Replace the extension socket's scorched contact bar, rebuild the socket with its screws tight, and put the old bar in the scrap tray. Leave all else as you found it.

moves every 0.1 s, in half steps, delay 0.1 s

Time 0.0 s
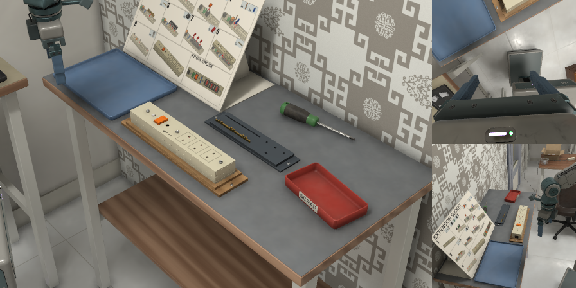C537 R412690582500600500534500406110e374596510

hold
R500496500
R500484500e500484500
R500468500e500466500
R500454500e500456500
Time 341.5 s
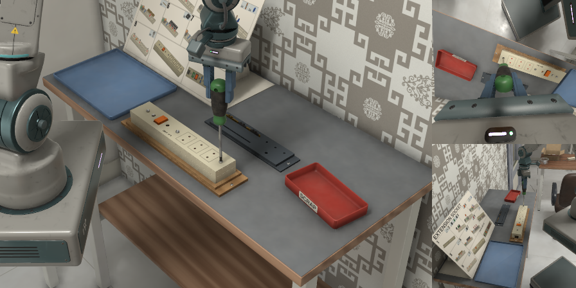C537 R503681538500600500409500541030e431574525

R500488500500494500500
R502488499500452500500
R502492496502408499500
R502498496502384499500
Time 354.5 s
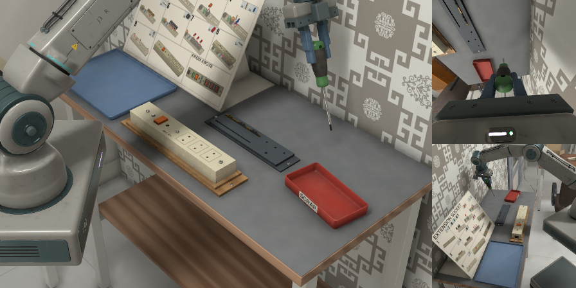C537 R561684579528590466576501565030e472612553

R536548531495454493500
R519556516499476496500
R508556504
R500544500
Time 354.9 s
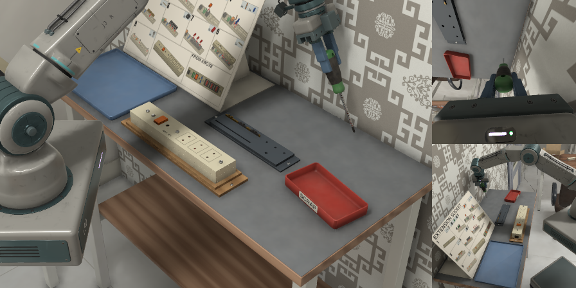C537 R567695584537588472560501580030e474616554

R499530498
R499514498
hold
hold
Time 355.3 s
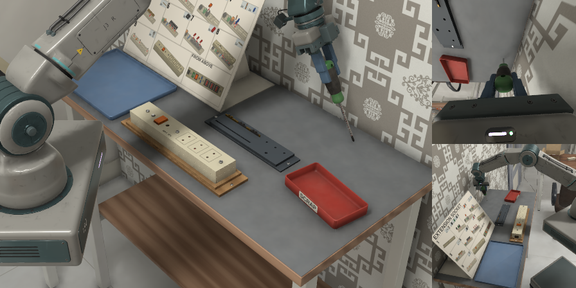C537 R566699583537588472560500580030e474617555

R485510510505500507507
R472520520508500511500
R462532527510500515500
R465534527512500514507
R469534522512500514500
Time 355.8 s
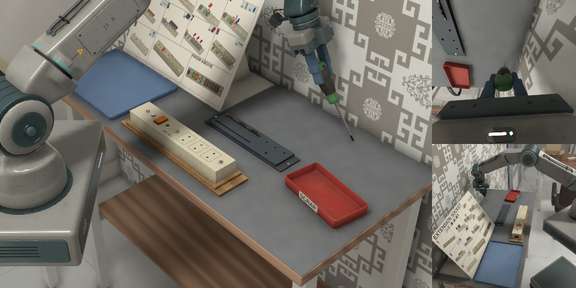C537 R562702587532591475560501580032e474617555

R471534521510500515500
R472536520510500515500
R473540521510500515500
R476540517510500515500
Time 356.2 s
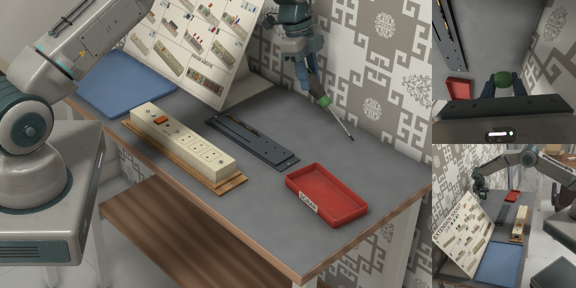C537 R556710592524595482561500580032e476618554

R479542515509500513500
R480542514509500513500
R480544514510500515500
R484544512512500514500
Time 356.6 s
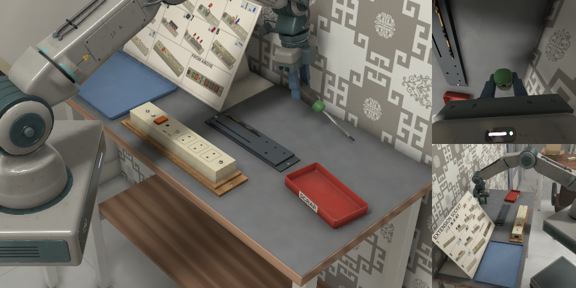C537 R551718595515598488561500580032e479622554

R487546509512500514500
R487546509509500513500
R490546507509500513500
R493538505508500511500
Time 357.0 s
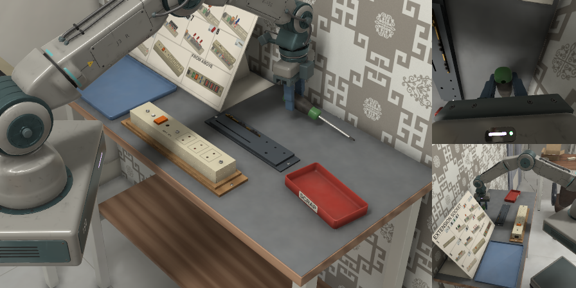C537 R548728598506600496561500580032e483627552

R497528502506500508500
R498514501503500505500
hold
hold
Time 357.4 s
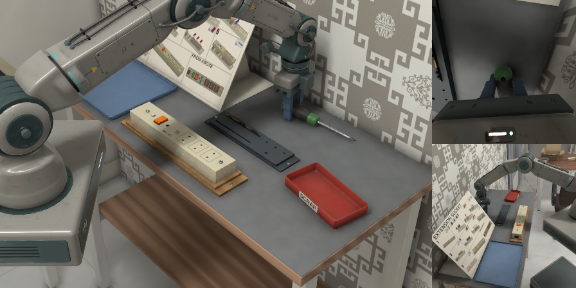C537 R547734598500600500561500579031e486632550

R500500500501498502519
hold
R500500500500500500500
hold
